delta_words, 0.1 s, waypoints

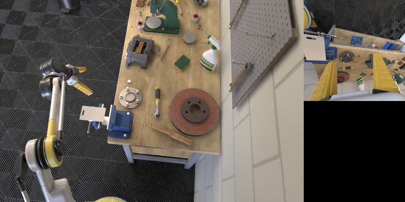R -323 1218 641, 40 89 22, -33 -9 94, 111. Camera 2350, 1 92 40, 100 -1 0

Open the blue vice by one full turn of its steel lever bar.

R left 21 down 69 away 14 tipaway 1 ccw 4 tipright 15 open 1
